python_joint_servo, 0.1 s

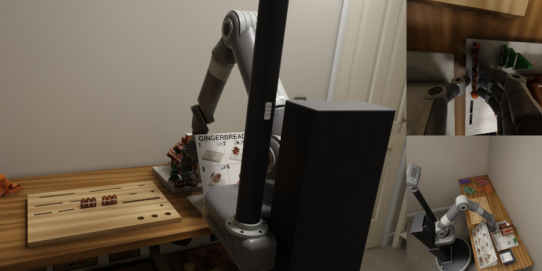R joints -8 33 -5 113 -2 30 -16, 596 39 53, 14 1 -99, 98 13 14, 17, tips 0 -21 176, 30 19 178, 0 19 178, -30 19 178. Torso joints 803. Base. Camera -630 497 594, 90 -36 -26, -35 -93 7
arm.servo_j([-0.135, 0.582, -0.079, 1.966, -0.027, 0.529, -0.282])
arm.gripper.move(0.017)
arm.move_thumb(0.000, -0.021, 0.176)
arm.move_index(0.030, 0.019, 0.178)
arm.move_middle(0.000, 0.019, 0.178)
arm.move_ring(-0.030, 0.019, 0.178)
torso.move(0.803)
base.move(0.000, 0.000, 0.000)

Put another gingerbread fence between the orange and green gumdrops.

arm.servo_j([-0.136, 0.559, -0.082, 1.968, -0.036, 0.554, -0.288])
arm.move_thumb(0.000, -0.022, 0.176)
arm.move_index(0.030, 0.018, 0.178)
arm.move_ring(-0.030, 0.020, 0.178)
